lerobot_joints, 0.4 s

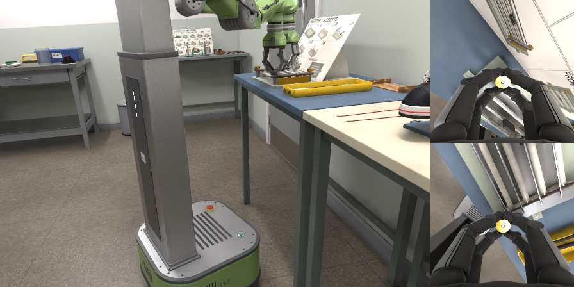R joints -27 -35 85 54 132 131 -154, 401 -32 888, 0 0 -100, 69 -72 0, 0, tips 18 -6 147, 18 8 148, -18 8 147, -18 -7 147. L joints -7 25 51 17 37 -113 162, 629 127 888, 1 0 -100, 45 -89 1, 0, tips 19 9 147, 18 -7 147, -18 -7 147, -18 8 147. Torso joints 733. Base. Camera -446 -997 1055, 46 81 -35, 86 -51 -6
{"right_j1.pos": -27.3, "right_j2.pos": -35.4, "right_j3.pos": 85.2, "right_j4.pos": 54.3, "right_j5.pos": 132.5, "right_j6.pos": 130.9, "right_j7.pos": -154.3, "right_grip.pos": 0, "right_thumb_x.pos": 18.4, "right_thumb_y.pos": -5.6, "right_thumb_z.pos": 147.3, "right_index_x.pos": 18.4, "right_index_y.pos": 7.9, "right_index_z.pos": 147.7, "right_middle_x.pos": -18.4, "right_middle_y.pos": 8.5, "right_middle_z.pos": 147.1, "right_ring_x.pos": -18.4, "right_ring_y.pos": -6.7, "right_ring_z.pos": 147.2, "left_j1.pos": -7.3, "left_j2.pos": 25.2, "left_j3.pos": 50.6, "left_j4.pos": 17.4, "left_j5.pos": 37.4, "left_j6.pos": -113.3, "left_j7.pos": 161.5, "left_grip.pos": 0, "left_thumb_x.pos": 18.9, "left_thumb_y.pos": 9.1, "left_thumb_z.pos": 146.9, "left_index_x.pos": 18.4, "left_index_y.pos": -7.2, "left_index_z.pos": 147.4, "left_middle_x.pos": -18.4, "left_middle_y.pos": -6.7, "left_middle_z.pos": 147.4, "left_ring_x.pos": -18.4, "left_ring_y.pos": 7.5, "left_ring_z.pos": 147.2, "t1.pos": 733.1, "forward.pos": 0.0, "left.pos": 0.0, "turn_left.pos": 0.0}

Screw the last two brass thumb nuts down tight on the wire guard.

{"right_j1.pos": -27.2, "right_j2.pos": -32.6, "right_j3.pos": 79.1, "right_j4.pos": 60.1, "right_j5.pos": 129.4, "right_j6.pos": 135.5, "right_j7.pos": -119.8, "right_grip.pos": 0, "right_thumb_x.pos": 18.4, "right_thumb_y.pos": 12.4, "right_thumb_z.pos": 138.3, "right_index_x.pos": 18.4, "right_index_y.pos": -17.2, "right_index_z.pos": 133.9, "right_middle_x.pos": -18.4, "right_middle_y.pos": -15.3, "right_middle_z.pos": 134.3, "right_ring_x.pos": -18.4, "right_ring_y.pos": 18.1, "right_ring_z.pos": 133.5, "left_j1.pos": -7.5, "left_j2.pos": 24.6, "left_j3.pos": 48.0, "left_j4.pos": 22.4, "left_j5.pos": 38.6, "left_j6.pos": -115.6, "left_j7.pos": 125.0, "left_grip.pos": 0, "left_thumb_x.pos": 17.9, "left_thumb_y.pos": -7.3, "left_thumb_z.pos": 139.1, "left_index_x.pos": 18.4, "left_index_y.pos": 12.2, "left_index_z.pos": 136.1, "left_middle_x.pos": -18.4, "left_middle_y.pos": 12.7, "left_middle_z.pos": 136.1, "left_ring_x.pos": -18.4, "left_ring_y.pos": -12.0, "left_ring_z.pos": 136.6, "t1.pos": 733.0, "forward.pos": 0.0, "left.pos": 0.0, "turn_left.pos": 0.0}
